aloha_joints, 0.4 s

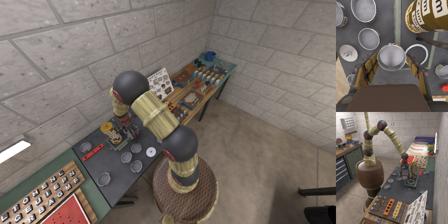R joints 1 14 38 97 1 32 -92, 538 -9 121, -1 1 -100, 100 0 -1, 79. Torso joints 276. Base. Camera 26 133 961, 40 -47 -79, -77 -64 0
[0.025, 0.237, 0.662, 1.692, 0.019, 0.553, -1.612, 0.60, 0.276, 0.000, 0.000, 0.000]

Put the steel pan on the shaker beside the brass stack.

[0.056, 0.377, 0.601, 1.519, 0.001, 0.642, -1.628, 0.52, 0.276, 0.000, 0.000, 0.000]
